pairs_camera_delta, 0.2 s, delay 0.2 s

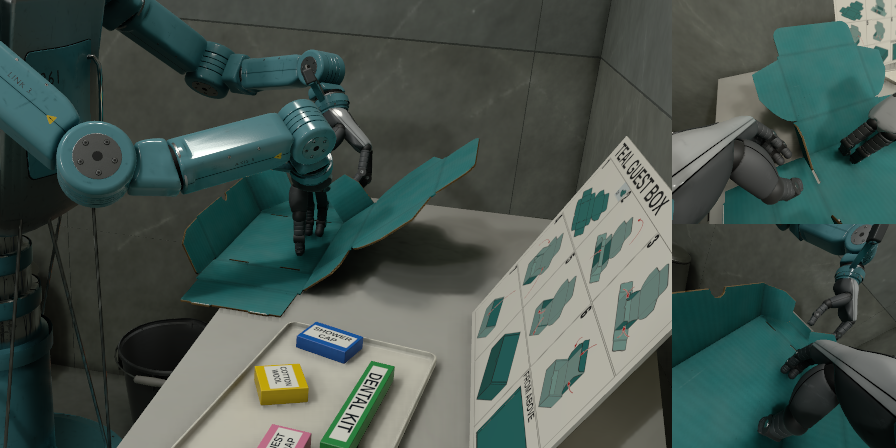R -48 21 1224, -6 94 34, 21 -32 92, 69, tips 14 6 124, 21 89 125, 3 91 124. L -1 -72 1363, -36 91 -18, -93 -35 8, 31, tips 15 -24 124, 21 -70 125, 4 -70 125. Camera 456, 7 -94 -34

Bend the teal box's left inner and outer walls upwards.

R: position x=-5 y=+22 z=+2 rotation rx=-1.5 ry=-0.4 rz=+0.9 grip=+3 thumb thumb_x=+1 thumb_y=-2 thumb_z=+0 index index_x=+0 index_y=+1 index_z=+0 middle middle_x=+0 middle_y=+1 middle_z=+1 | L: position x=-45 y=-18 z=+49 rotation rx=-13.2 ry=-11.6 rz=+0.5 grip=+10 thumb thumb_x=+0 thumb_y=+5 thumb_z=+0 index index_x=+0 index_y=-6 index_z=+0 middle middle_x=+0 middle_y=-6 middle_z=+0
